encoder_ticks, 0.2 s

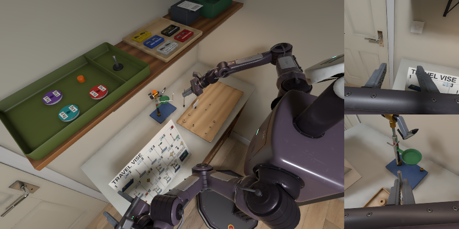R joints 76 77 -98 106 -19 2 -102, 576 -265 189, 64 47 -61, 59 -81 0, 4. L joints 37 -12 45 130 60 -107 76, 481 438 377, 94 0 -35, -1 -100 -1, 60. Torso joints 835. Base. Camera 254 392 988, 32 -49 -81, -87 -49 -5
2914,2930,937,3257,1833,2066,885,4,2466,1911,2559,3531,2732,825,2916,60,835,0,0,2048

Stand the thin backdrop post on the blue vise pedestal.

2947,2845,924,3137,1822,2100,900,0,2466,1910,2560,3532,2732,824,2915,60,835,0,0,2048
